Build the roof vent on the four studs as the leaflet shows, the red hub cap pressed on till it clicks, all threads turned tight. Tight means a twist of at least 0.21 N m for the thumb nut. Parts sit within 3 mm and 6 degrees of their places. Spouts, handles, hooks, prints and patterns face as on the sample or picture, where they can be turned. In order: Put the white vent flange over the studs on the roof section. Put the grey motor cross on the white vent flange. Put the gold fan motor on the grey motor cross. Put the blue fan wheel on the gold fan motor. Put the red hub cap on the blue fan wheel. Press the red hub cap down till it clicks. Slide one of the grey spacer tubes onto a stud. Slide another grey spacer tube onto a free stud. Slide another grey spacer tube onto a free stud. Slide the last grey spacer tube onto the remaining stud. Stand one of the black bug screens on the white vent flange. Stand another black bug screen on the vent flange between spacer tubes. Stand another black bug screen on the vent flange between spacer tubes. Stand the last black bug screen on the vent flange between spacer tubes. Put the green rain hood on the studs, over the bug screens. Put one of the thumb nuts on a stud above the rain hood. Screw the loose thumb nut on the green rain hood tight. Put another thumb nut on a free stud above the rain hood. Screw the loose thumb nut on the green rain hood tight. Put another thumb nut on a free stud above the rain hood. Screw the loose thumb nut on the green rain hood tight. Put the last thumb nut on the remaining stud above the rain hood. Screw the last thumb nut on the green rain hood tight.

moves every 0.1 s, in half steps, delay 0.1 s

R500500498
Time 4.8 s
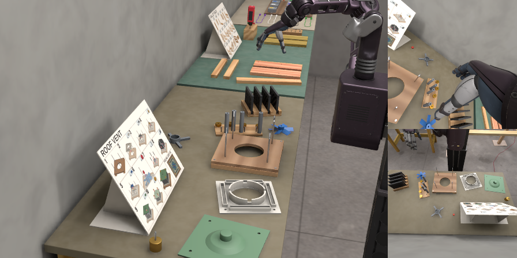C525 R575637722500600500408500539081t513490603i518589604m503590605r489590602l476588586e661598733

hold
Ri501500500r500491501l500498501
Rm501500500r500464495l502480506
Ri502500500m502500500r502447472l505455497
Rr502458456l506449473
Rr502482464l503470461
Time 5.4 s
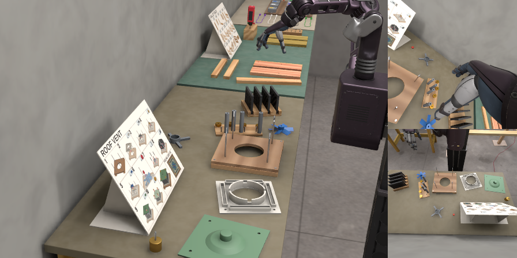C525 R575637722500600500408500539081t513490603i519589604m504590605r490551595l479564591e661598733

Rl501491469
Rl500500489
Rr500501496l501500496
hold
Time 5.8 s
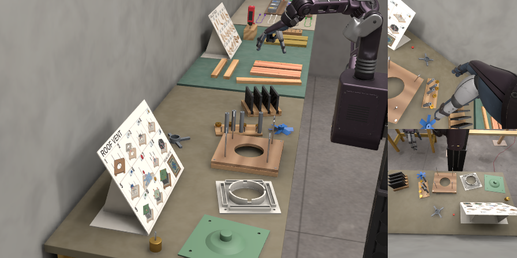C525 R575637722500600500408500539081t513489603i520589604m505590605r491533559l482532552e661598733

R503500504498502500500r500500498
R508500515494506503500
R515504528490512504500
R522508539485516506500e533532519
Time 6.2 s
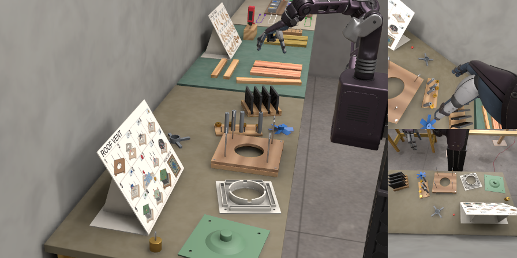C525 R576637723500600499408500540081t513489603i520589604m505590605r492534556l482532550e662600734

R528512546481518507500e540542524
R531520552477520508500e545554529
R533530555471520509500e546568535
R531542556465522510500e544582537
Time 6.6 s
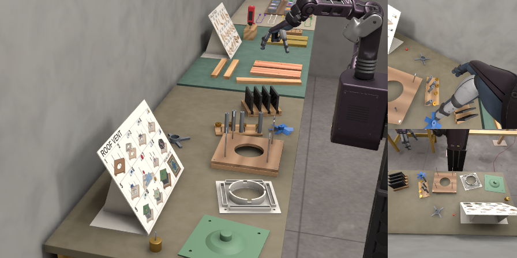C525 R581639732494599486414502551081t513489603i520589604m505590605r492533556l482532550e669607739

R528552550461520510500e539594538
R518564540459518509500e529606540
R504576528455516509500e514618540
R484584513455512509500e496624537
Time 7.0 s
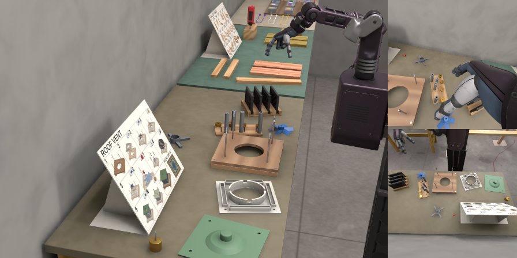C525 R586649742484591462421511560081t513489603i520589604m505590605r492533556l482532550e677625746

R461588494453508510500e473630537
R437588472455502509500
R414580445459496509500e423620526
R396570417464490506500e399592516
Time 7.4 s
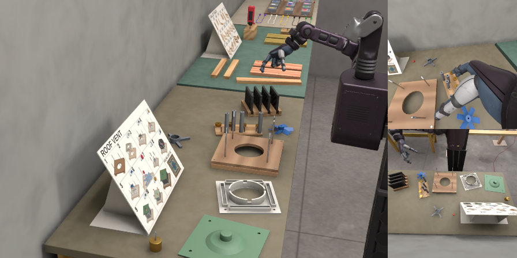C525 R580665741475574437423525559081t513489603i520589604m505590605r492533556l482532550e672652754

R385554387472482502500e380566509
R382542359480474501500e354558499
R387526338490470500500e344528488
R399514322500468500500e342506476
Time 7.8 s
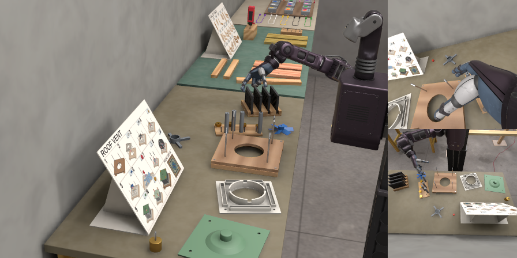C525 R559677720483558421417534543081t513489603i520589604m505590605r492533556l482532550e648669756

R418508313512466500500e342478464
R438508311520464501500e346454452
R457510319531466501500e359432443
R474516334537468504500e371422429
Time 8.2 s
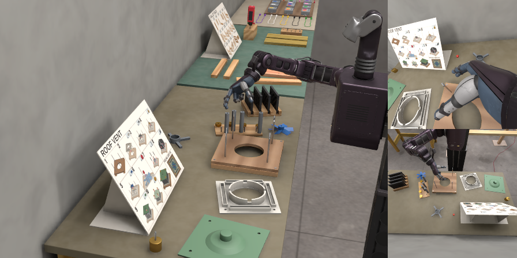C525 R542679685502563422409533525081t513489603i520589604m505590605r492533556l482532550e616666749

R485522357544472507500
R493528380546474509500
R497534407548478511500e428390414
R500534433549482513500e448366417
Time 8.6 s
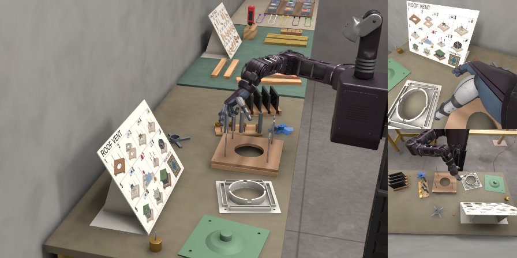C525 R538684656513582444404525514081t513489603i520589604m505590605r492533556l482532550e593654733

R498530460549488515500e465380419
R496528474545490515500e471420420
R492524489541492514500e480432426
R491520497534492513500e490440435
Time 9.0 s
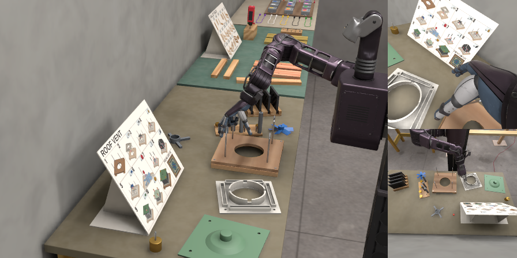C525 R538691648509596474401512510081t513489603i520589604m505590605r492533556l482532550e585632717

R492514503530494511500e493454446
R493508505524496510500e497466458
R495504505517498507500e499476470
R497502505509500505500
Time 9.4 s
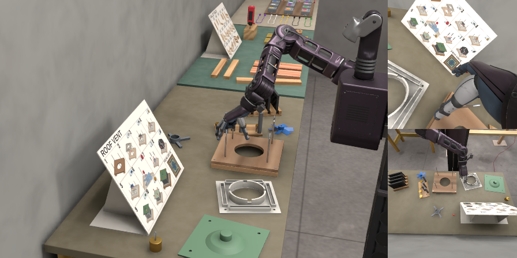C525 R535695649502600496400502507081t513489603i520589604m505590605r492533556l482532550e583622706

R498500500504500501500
R500500500
hold
hold
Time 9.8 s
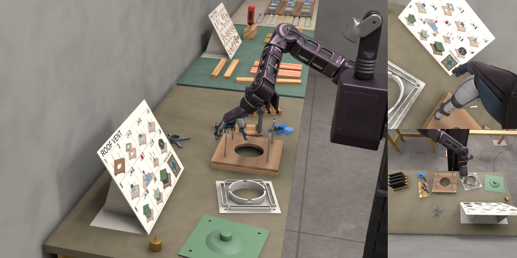C525 R535695650500600500400500507081t513489603i520589604m505590605r492533556l482532550e583620704

hold
hold
R504498497
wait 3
R500492498t500505501i500493501m500494500
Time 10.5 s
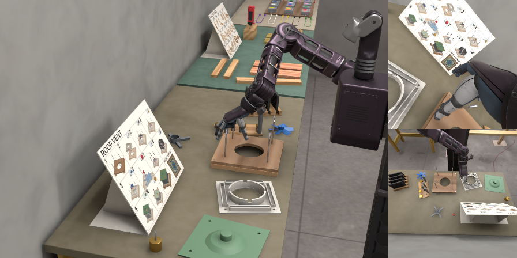C525 R535695650500600500400500507081t513489603i520589604m505590605r492533556l482532550e583620704

R500482498t500512501i500485501m500488500
R502466498t500513501m500488500
R502458498t500512500i500489500m500488500
R502460498t500505500i500496500m500495500e514474500
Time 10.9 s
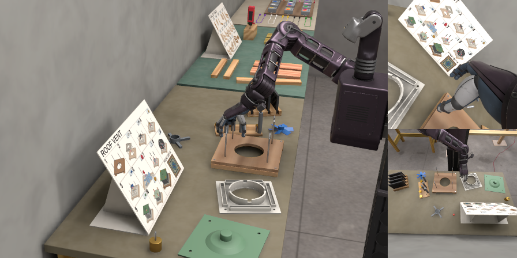C525 R535690650500600500400500507062t513502605i520575605m505577605r492533556l482532550e584619704

R502472498t500505500i500496500m500495500
Rt500504500m500498500
Rt501515499i500493500m500493499r500500498l500501498
R500498498t500505500i500497500m500497500r500500499l500500499
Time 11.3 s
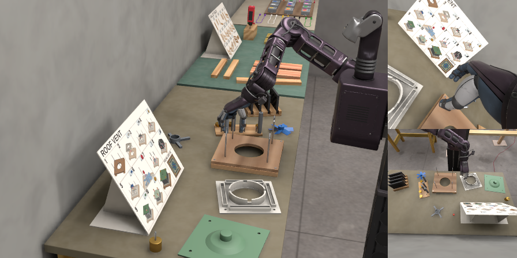C525 R535686649500600500400500507049t513509605i520569605m505571605r492533556l482532550e586615704

Rt500498500i500501500m500499500l500500501
Rr500500501l500500501
Rm500501500
Ri500501500 B497502499
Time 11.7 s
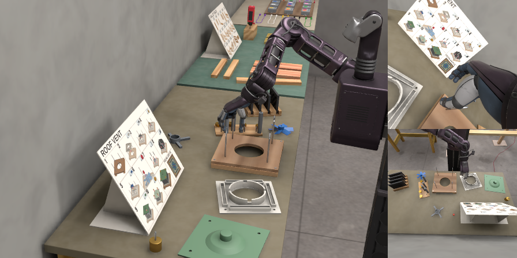C525 R535686649500600500400500507046t513510605i520569605m505569605r492533555l482533550e586615704

B490507496
B479515492
B468524488
B460531484
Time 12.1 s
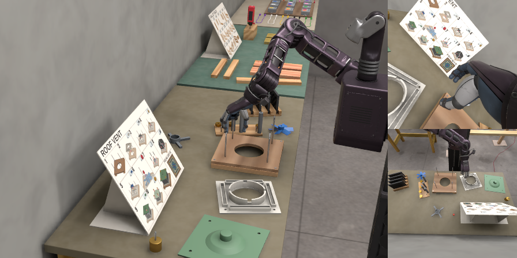C525 R538686646501600499400501508047t513509605i520569605m505569605r492533556l482533550e590615701

B454535481
B450537480
B450537481
B452536481
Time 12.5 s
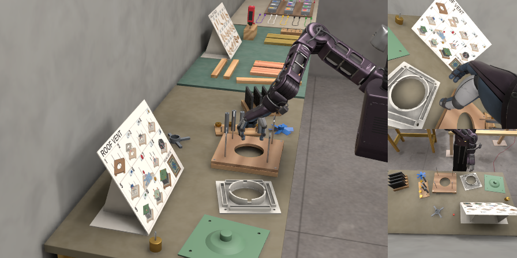C525 R552685629500600500401500514047t513509605i520569605m505569605r492533556l482533550e605615683

B456533482
B464527485
B473520490
B484512494
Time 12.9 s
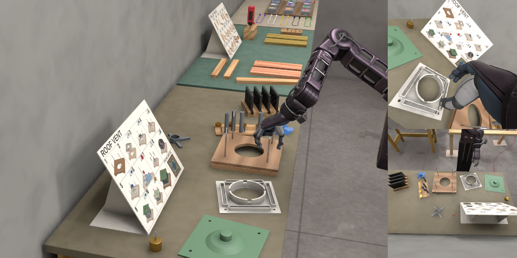C525 R563685615500600500402500519047t513509605i520569605m505569605r492533556l482533550e619615665

hold
hold
hold
hold
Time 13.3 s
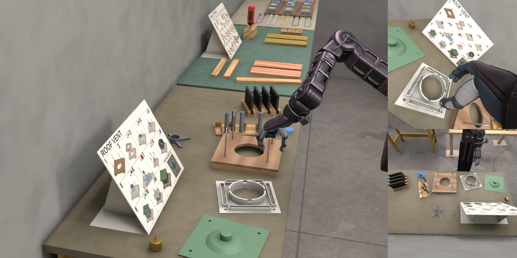C525 R564686613500600500402500519047t513509605i520569605m505569605r492533556l482533550e622615661

hold
R503512493501500504500
R504528497501500508500
R506558497502500512500
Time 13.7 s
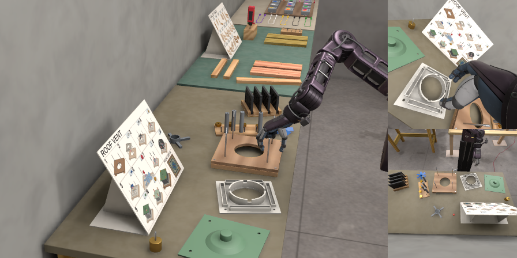C525 R564687613499600500402499519047t513509605i520569605m505569605r492533556l482533550e622615661

R510584496505500517500e468562505
R509606494506500523500e461592508
R509614494506500525500
R509610494503500522500
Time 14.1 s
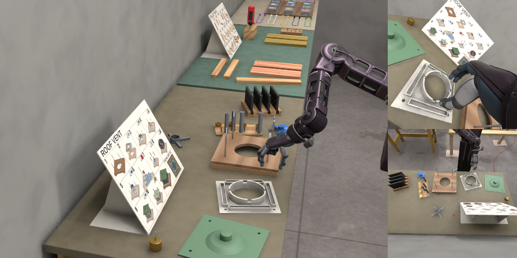C525 R565704613486599503403486519047t513509605i520569605m505569605r492533556l482533550e616627662

R509596494503500518500
R505572495
R504546497
R502522500500500502500
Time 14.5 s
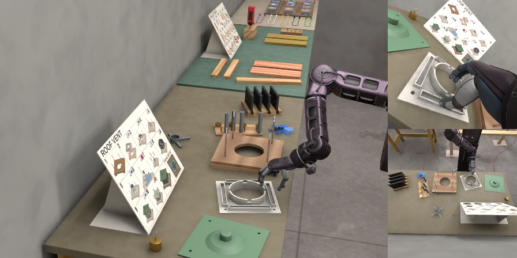C525 R566722612477597504405476519047t513509605i520569605m505569605r492533556l482533550e611645661

hold
R500500498
hold
hold
R500508500
